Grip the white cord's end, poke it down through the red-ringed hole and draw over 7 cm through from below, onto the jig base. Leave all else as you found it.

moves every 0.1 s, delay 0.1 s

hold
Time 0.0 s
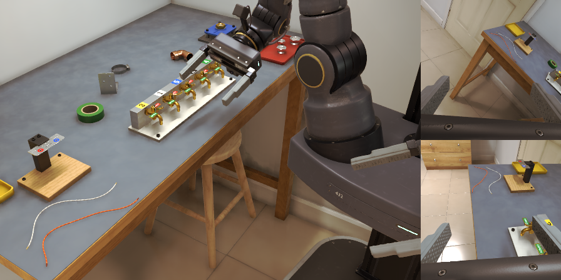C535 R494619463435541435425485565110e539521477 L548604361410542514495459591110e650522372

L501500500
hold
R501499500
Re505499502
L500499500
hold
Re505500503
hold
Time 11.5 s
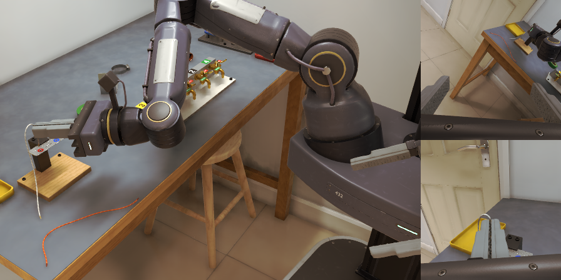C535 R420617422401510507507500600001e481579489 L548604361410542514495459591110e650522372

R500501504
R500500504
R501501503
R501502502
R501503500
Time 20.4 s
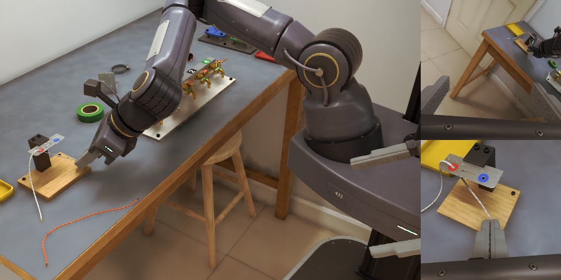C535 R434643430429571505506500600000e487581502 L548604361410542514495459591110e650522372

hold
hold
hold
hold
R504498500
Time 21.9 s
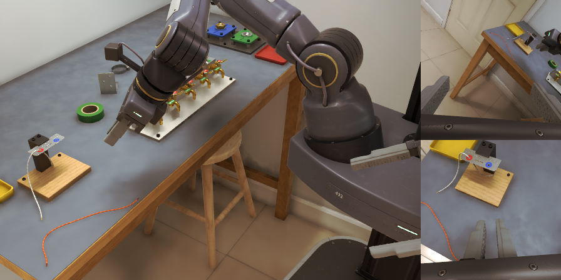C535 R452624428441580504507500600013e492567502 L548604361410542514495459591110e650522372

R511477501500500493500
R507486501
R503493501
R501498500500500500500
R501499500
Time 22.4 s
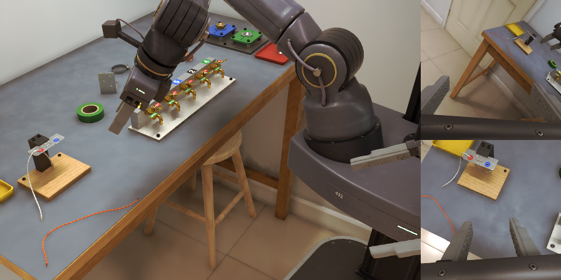C535 R456616428447585504507500600049e496562503 L548604361410542514495459591110e650522372

hold
hold
hold
hold
hold
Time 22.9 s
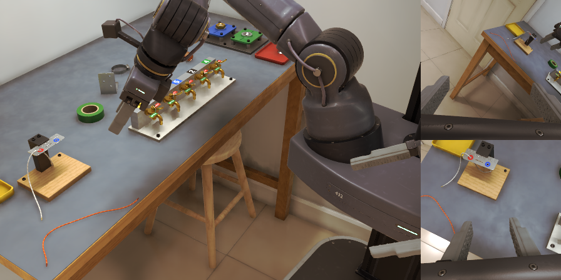C535 R456616428447585504507500600049e496562503 L548604361410542514495459591110e650522372

hold
hold
hold
hold
hold
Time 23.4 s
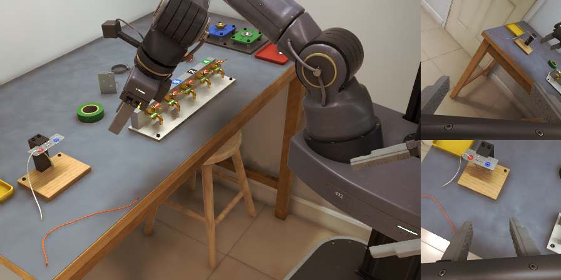C535 R456616428447585504507500600049e496562503 L548604361410542514495459591110e650522372

done
